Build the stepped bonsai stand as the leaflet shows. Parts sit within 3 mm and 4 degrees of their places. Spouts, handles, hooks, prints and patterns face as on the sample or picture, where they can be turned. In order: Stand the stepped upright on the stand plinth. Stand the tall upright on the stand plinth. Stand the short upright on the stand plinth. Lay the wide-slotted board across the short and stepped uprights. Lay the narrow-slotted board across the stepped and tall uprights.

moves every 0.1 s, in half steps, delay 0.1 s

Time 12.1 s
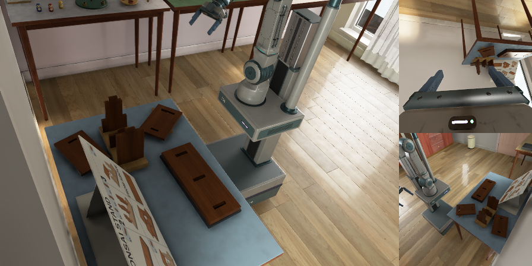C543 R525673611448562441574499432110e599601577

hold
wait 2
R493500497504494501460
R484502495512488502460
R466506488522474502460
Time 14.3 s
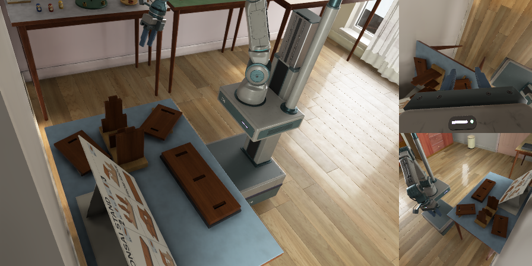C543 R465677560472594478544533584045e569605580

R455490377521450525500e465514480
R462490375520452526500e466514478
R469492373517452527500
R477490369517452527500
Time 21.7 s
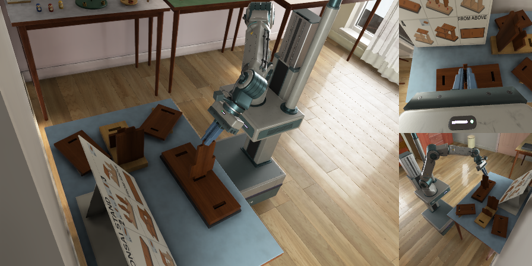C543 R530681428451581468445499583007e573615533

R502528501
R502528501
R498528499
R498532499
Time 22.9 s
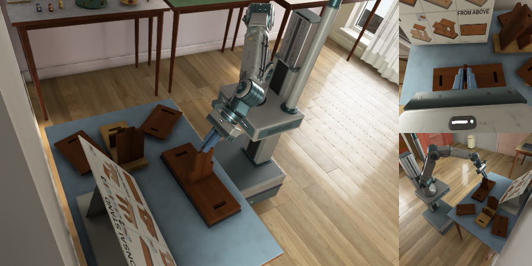C543 R530689428450580467444500583007e573616531

R502510501
R500502503
R502500504
hold
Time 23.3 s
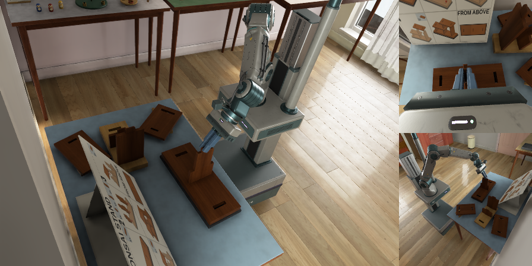C543 R530689428450580467444499583007e573616531

hold
hold
R502500501503500497538
hold
hold
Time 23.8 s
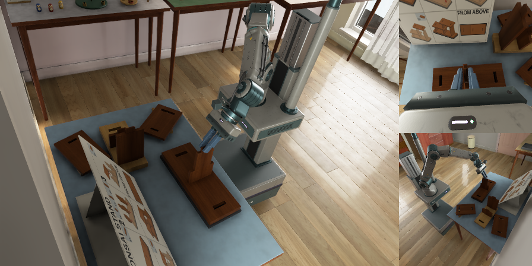C543 R530689428451581467444499583028e573615531

hold
R502498501
R505494504
R508484506
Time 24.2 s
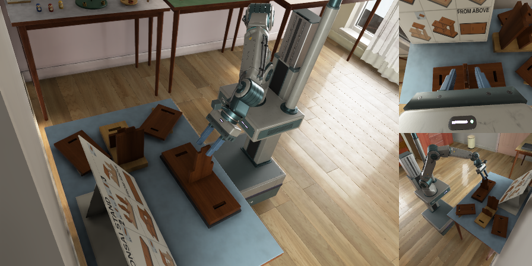C543 R530689428452581468444499583045e573616531

R510472510
R496462515
R473456517501502498500
R435458520e475500516
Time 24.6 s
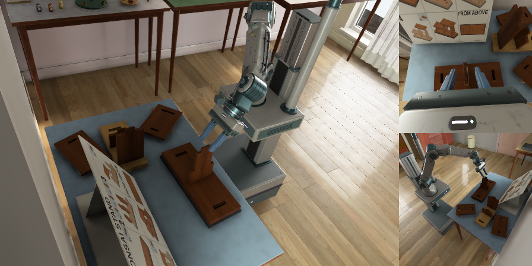C543 R532684430452581468444499583045e574614534

R401466518501502498500e458508510
R373478524500504500500e447516506
R363488526e445520505
R361500532
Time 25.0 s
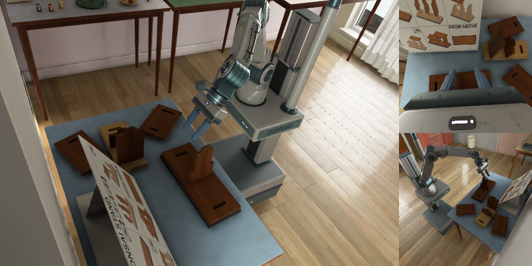C543 R514677434452582469446499584045e567615536

R361508539499502502500
R370514544499504502500
R387518542499504502500
R411518534499502502500
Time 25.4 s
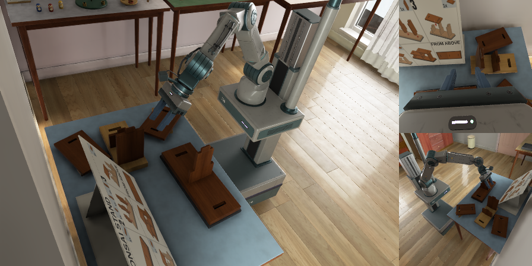C543 R487678442451582470447500585045e556620538

R439514525499502502500
R467508515
hold
hold
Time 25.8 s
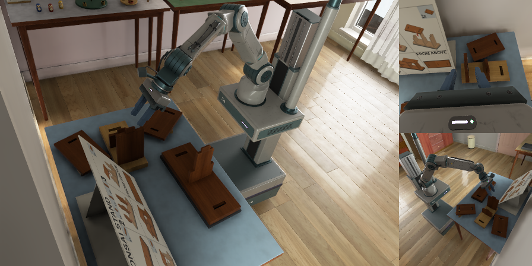C543 R473681447450581470449500586045e550623539

hold
hold
R500500500
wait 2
R497504497
R494510495
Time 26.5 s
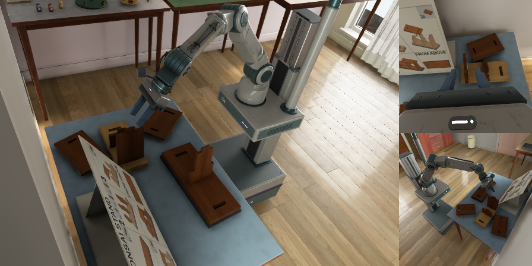C543 R473681447450581470449500586045e550623539

R488520493502498501500
R483526489
R480530487503496500500
R480530487
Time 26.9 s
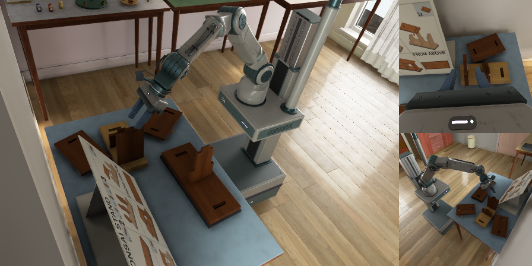C543 R471684446450581470448499585045e548625537

R485528490
R488520493
R493512497
R494508498
